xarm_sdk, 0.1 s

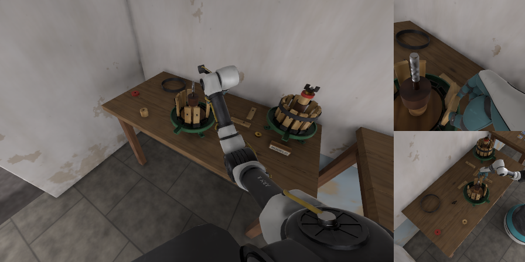R 638 -391 198, 23 21 -95, 72 -69 2, 16, tips 15 25 124, 15 67 126, 6 45 63, -10 43 56, -22 42 51. Base. Head -26 43. Camera 97 -40 632, 61 -32 -72, -44 -90 2
arm.set_servo_cartesian([638.5, -390.9, 198.2, 178.8, -18.1, 46.7])
arm.set_gripper_position(141)
arm.move_thumb(15.3, 24.8, 124.1)
arm.move_index(15.5, 66.7, 125.6)
arm.move_middle(6.5, 44.7, 62.7)
arm.move_ring(-10.3, 42.8, 55.7)
arm.move_little(-21.8, 41.8, 51.2)
base.move(0.0, 0.0, 0.0)
head.move(-25.9, 43.0)

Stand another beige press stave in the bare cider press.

arm.set_servo_cartesian([637.8, -391.1, 188.1, 178.8, -18.1, 46.7])
arm.set_gripper_position(7)
arm.move_thumb(16.1, 36.6, 121.2)
arm.move_index(16.5, 55.3, 122.7)
arm.move_middle(6.5, 44.8, 62.6)
arm.move_ring(-10.4, 43.1, 55.3)
arm.move_little(-21.4, 41.8, 51.2)
base.move(0.1, 0.0, 0.0)
head.move(-25.9, 43.1)
